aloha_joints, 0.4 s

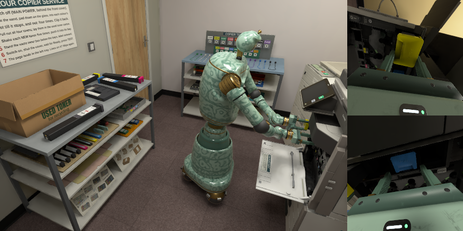R joints 58 11 -94 63 -26 -81 -36, 657 -73 762, 100 -4 0, -4 -100 0, 78. L joints 40 16 -65 75 -50 -61 33, 638 83 775, 100 -4 0, 0 0 100, 53. Torso joints 253. Base. Camera 225 -1489 1629, -32 80 -50, 93 37 0
[0.703, 0.277, -1.143, 1.317, -0.880, -1.065, 0.581, 0.48, 1.008, 0.193, -1.645, 1.100, -0.446, -1.418, -0.630, 0.71, 0.253, 0.000, 0.000, 0.000]

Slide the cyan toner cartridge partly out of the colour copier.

[0.498, 0.397, -1.168, 1.643, -0.881, -1.242, 0.529, 0.39, 1.075, 0.108, -1.684, 0.881, -0.459, -1.278, -0.578, 0.71, 0.253, 0.000, 0.000, 0.000]
